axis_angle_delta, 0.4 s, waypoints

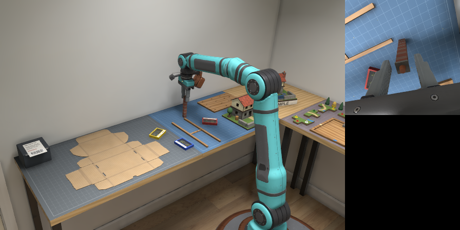R 770 -58 127, 0 0 -100, 98 -21 0, 40. Base. Camera -553 1078 942, 69 -55 -47, -61 -79 3

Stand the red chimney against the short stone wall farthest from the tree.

position: 0.0 0.0 -0.1; gripper: 1.1
base: 0.0 0.0 0.0
